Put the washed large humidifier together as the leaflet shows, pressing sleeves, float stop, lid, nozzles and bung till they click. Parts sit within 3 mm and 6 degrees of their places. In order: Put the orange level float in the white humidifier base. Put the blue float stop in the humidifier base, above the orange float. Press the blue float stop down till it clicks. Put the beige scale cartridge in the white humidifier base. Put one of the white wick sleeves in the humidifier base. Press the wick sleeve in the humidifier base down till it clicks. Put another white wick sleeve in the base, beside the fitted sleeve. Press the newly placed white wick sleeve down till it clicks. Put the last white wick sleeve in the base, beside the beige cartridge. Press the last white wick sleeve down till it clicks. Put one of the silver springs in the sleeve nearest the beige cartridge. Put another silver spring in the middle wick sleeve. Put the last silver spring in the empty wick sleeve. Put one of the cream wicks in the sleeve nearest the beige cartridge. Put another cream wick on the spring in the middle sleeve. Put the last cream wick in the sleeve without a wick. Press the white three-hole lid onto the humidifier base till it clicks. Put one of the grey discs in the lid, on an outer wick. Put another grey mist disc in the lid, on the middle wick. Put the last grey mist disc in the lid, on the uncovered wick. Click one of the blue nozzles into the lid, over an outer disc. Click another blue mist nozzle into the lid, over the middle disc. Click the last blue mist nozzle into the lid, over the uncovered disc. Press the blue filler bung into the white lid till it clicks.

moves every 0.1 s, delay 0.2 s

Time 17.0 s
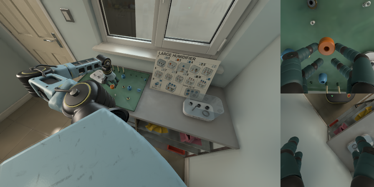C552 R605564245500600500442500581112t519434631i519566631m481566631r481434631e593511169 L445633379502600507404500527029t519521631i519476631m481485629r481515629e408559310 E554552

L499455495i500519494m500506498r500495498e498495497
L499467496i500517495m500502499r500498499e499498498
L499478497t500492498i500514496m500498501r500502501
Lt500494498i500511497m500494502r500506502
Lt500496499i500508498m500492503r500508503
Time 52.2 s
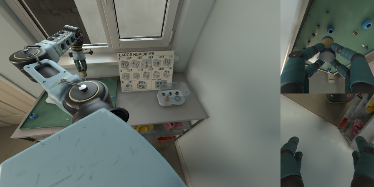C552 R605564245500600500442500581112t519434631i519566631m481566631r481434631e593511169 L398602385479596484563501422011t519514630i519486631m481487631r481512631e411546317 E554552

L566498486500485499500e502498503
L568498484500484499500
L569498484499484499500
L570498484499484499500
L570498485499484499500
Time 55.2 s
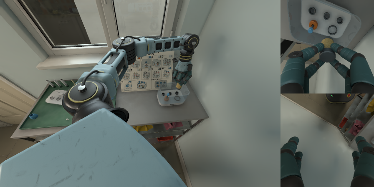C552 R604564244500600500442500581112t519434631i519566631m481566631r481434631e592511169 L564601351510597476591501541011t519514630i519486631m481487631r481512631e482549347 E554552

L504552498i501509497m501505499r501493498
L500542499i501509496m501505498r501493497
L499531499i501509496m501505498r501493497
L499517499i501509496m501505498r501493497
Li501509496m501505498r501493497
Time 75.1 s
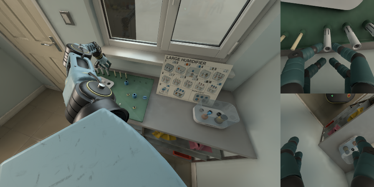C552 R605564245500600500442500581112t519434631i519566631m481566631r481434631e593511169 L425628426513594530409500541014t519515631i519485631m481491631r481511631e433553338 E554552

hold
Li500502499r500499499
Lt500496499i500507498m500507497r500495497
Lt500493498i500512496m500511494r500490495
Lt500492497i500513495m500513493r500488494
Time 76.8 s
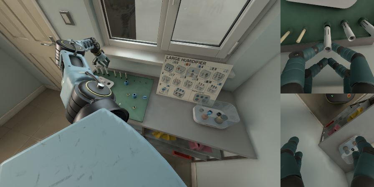C552 R605564244500600500442500581112t519434631i519566631m481566631r481434631e593511168 L425619425513594530409500541010t519514630i519487631m481496630r481507630e428547335 E554552

L521449469500504500500
L539462466499507499500
L551476465499510499500
L559487466499512499500
L562494467499513499500
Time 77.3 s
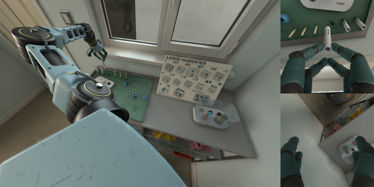C552 R605564245500600500442500581112t519434631i519566631m481566631r481434631e593511169 L430597415513594530410499544010t519514630i519487631m481496630r481507630e417533323 E554552

L563497467499513499500e497493492
L564498467499513499500e499497497
L564499467499513499500
L564499467499513499500
L564499467499513499500
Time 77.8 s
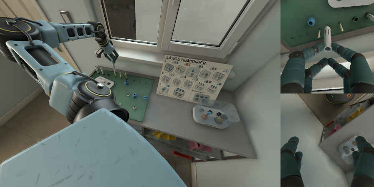C552 R605564245500600500442500581112t519434631i519566631m481566631r481434631e593511169 L454594402518595527419499558010t519514630i519487631m481496630r481507630e415527317 E554552

L565499467500513499500
L564499467500513499500
L564498467500513499500
L564498466499513499500e513516522
L563498466499513499500e517521526
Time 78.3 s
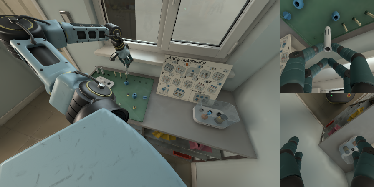C552 R605564245500600500442500581112t519434631i519566631m481566631r481434631e593511169 L481593389522595524431499572010t519514630i519487631m481496630r481507630e417527321 E554552

L563498467499513499500e520528529
L563499468500513499500e524535531
L563499468500513499500
L563498467500513499500
L563498467500513499500
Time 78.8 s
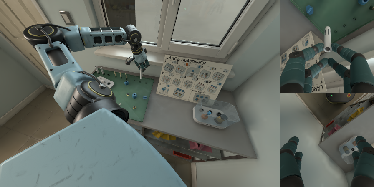C552 R605564245500600500442500581112t519434631i519566631m481566631r481434631e593511169 L507593375526595518445499584010t519514630i519487631m481496630r481507630e424536331 E554552

L563498467500512499500
L563498467500512499500
L563498467500512499500
L563498467500513499500
L563498466501513499500
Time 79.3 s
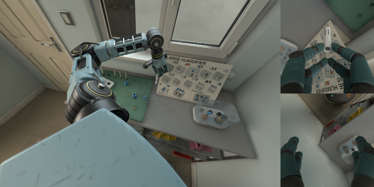C552 R605564245500600500442500581112t519434631i519566631m481566631r481434631e593511169 L534593362530595513461500592010t519514630i519487631m481496630r481507630e443556343 E554552

L562498466501513500500
L562498466501513500500
L562498467501513499500
L562498467500512499500
L562498467500512499500
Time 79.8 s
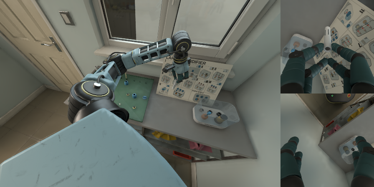C552 R604564245500600500442500581112t519434631i519566631m481566631r481434631e593511169 L560592349531595507479500598010t519514630i519487631m481496630r481507630e471567346 E554552

L562498467500512499500
L562499467501513499500
L561499467501513499500
L558503469501512499500
L553510472500511498500
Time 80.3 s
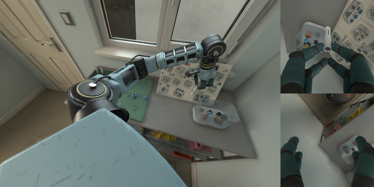C552 R604564244500600500442500581112t519434631i519566631m481566631r481434631e592511169 L586592335532595501497500600010t519514630i519487631m481496630r481507630e497567339 E554552

L539527480
L525542487500504498500
L511551495
L503552499
L499543501
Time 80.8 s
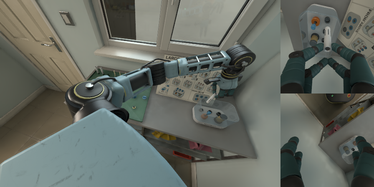C552 R604564245500600500442500581112t519434631i519566631m481566631r481434631e592511169 L606599324531595496511500599010t519514630i519487631m481496630r481507630e514565328 E554552

L498532502
L498518502
hold
L498502500
hold
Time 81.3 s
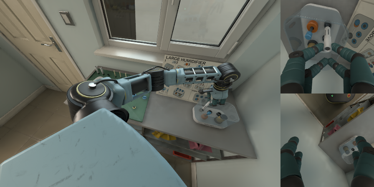C552 R604564244500600500442500581112t519434631i519566631m481566631r481434631e592511169 L608615324532595496511500599010t519514630i519487631m481496630r481507630e513571325 E554552

hold
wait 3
L497500501
hold
hold
hold
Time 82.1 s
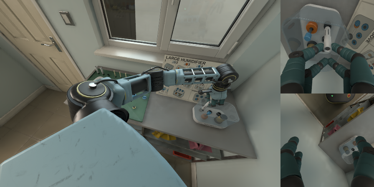C552 R604564244500600500442500581112t519434631i519566631m481566631r481434631e592511169 L607616324532595496511500599010t519514630i519487631m481496630r481507630e513571326 E554552

L499499500
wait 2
L499503500
L499506500
L498509500
L498510500
L498510500
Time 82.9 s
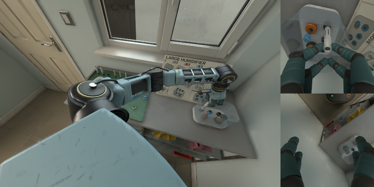C552 R604564244500600500442500581112t519434631i519566631m481566631r481434631e592511169 L608617324533594496511500599010t519514630i519487631m481496630r481507630e513572326 E554552

L499509500
L499506500
hold
hold
hold
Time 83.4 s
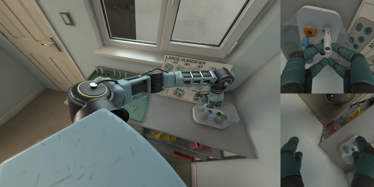C552 R604564244500600500442500581112t519434631i519566631m481566631r481434631e592511169 L608621324533594496511500599010t519514630i519487631m481496630r481507630e513573325 E554552

hold
Lt500496499i500506498m500506498r500494498
L498498500t499500500i500499500m500499500r500499500
Lt500502500i500498500m500498500r500502500
L498496499t500504500i500496500m500496500r500504500
L499491499t500506500i500495500m500490500r500509500
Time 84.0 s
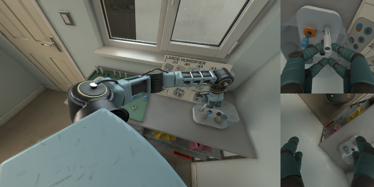C552 R604564244500600500442500581112t519434631i519566631m481566631r481434631e592511169 L607621324533595496511500599012t519514631i519486631m481494631r481508631e513573325 E554552

L499486500i500496500m500489500
L499485504t500501500i500499500m500491500r500507500
L499488507
L499493506
hold
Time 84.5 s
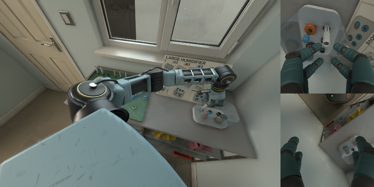C552 R604564244500600500442500581112t519434631i519566631m481566631r481434631e592511169 L607617325533594497511500599022t519520631i519481631m481483631r481517631e513572326 E554552

hold
hold
Lt500496500i500505500m500505500r500496500
hold
Lt500496500m500505500r500496500
Lt500496500i500505500m500505500r500496500
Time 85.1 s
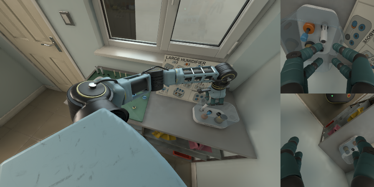C552 R604564244500600500442500581112t519434631i519566631m481566631r481434631e592511169 L608616326533595496511500599017t519517631i519484631m481484631r481517631e513571326 E554552

Lt500496500m500505500r500496500
Lt500496500i500505500m500505500r500496500
Lt500496500i500505500m500505500r500496500
Lt500496500i500505500m500505500r500496500
Lt500496500i500505500m500504500r500496500
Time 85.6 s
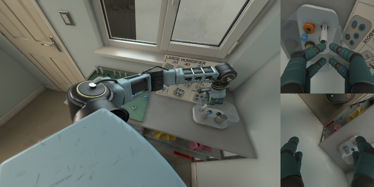C552 R604564244500600500442500581112t519434631i519566631m481566631r481434631e592511169 L608616326533594496511500599004t519511631i519490631m481491631r481511631e513571326 E554552

Lt500496500r500496500
Lt500496500r500495500
Lt500497499i500506497m500507497r500495498
Lt500496498i500507497r500494497
Li500508497
hold
L498501500
L498504500
L498506500i500506497r500495498
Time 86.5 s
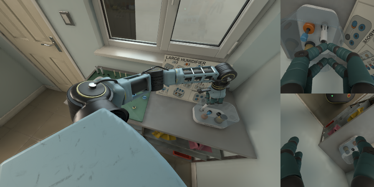C552 R604564244500600500442500581112t519434631i519566631m481566631r481434631e592511169 L608616326533594496511500599000t519507631i519495631m481495631r481507631e513571326 E554552

L499507500t500497498
L499507499m500506497
L499507500t500497499
L498508500i500504498
L499510501t500497499
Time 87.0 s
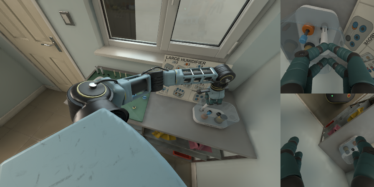C552 R604564244500600500442500581112t519434631i519566631m481566631r481434631e592511169 L608618326533594496511500599000t519508631i519496631m481495631r481507631e513572326 E554552

L499512501r500496498
L499513501t500495498i500504499m500509496r500492497
L499515500i500504499m500510496r500492496
L500500501t500494497i500504499
hold
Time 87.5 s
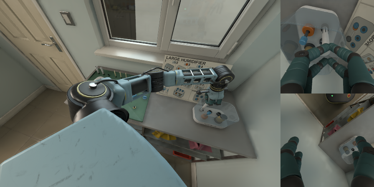C552 R605564245500600500442500581112t519434631i519566631m481566631r481434631e593511170 L608619327533594496511500599000t519508631i519499628m481495631r481507631e514572326 E554552

Lt500493498
Li500506499r500491497
Li500507498
hold
L499500500t500496498i500506497m500508496r500492496
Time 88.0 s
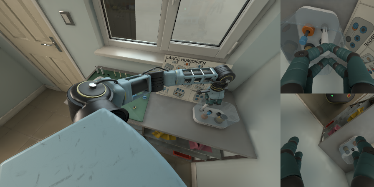C552 R605564245500600500442500581112t519434631i519566631m481566631r481434631e593511169 L608618326532595496511500599000t518506630i519497630m481496631r481508631e514572325 E554552

L498494500t500505500i500496500m500498499r500501499
L496486500t500518501i500480502m500482500r500515500
L495477500t500521501i500472501m500474500r500523500
L490474502500499500500t500519500
L479478508500495500500
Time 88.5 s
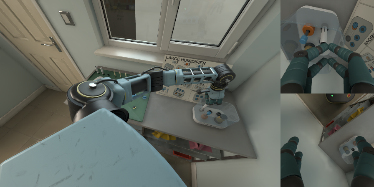C552 R604564245499600500442500581112t519434631i519566631m481566631r481434631e592511169 L607617326532595496511500599004t518512631i519492630m481492631r481511631e512571326 E554552

L467485516500491500500
L456493522500487499500
L447498526500484499500i500499500
L441499529500482499500
L437500530500481499500
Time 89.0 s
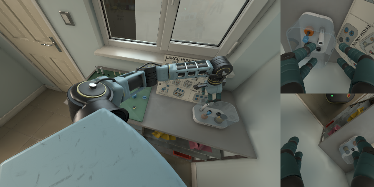C552 R604564244499600500442500581112t519434631i519566631m481566631r481434631e592511169 L598609330533594500503499600045t518531631i519469631m481469631r481530631e504571333 E554552

L435500531500481499500
L434500531499481499500
L434500532499481500500
L434500532500481500500
L435500532500481500500
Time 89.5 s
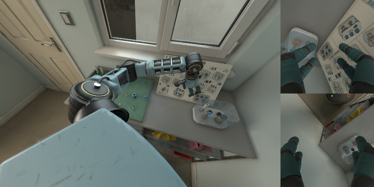C552 R604564244499600500442500581112t519434631i519566631m481566631r481434631e592511169 L574609343535593509476499597046t518531631i519469631m481469631r481531631e479574342 E554552

L435500531500480499500
L434500531500480499500
L434500530501480500500
L434499530501481500500
L435499530501481500500
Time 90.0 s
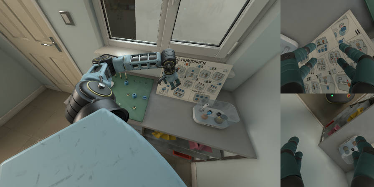C552 R604564245499600500442500581112t519434631i519566631m481566631r481434631e593511169 L547609357533593519450500587046t518531631i519469631m481469631r481531631e453566344 E554552

L435499530501481499500
L435499530501481499500
L435499530501481500500
L435498529501481500500
L435499529501481500500
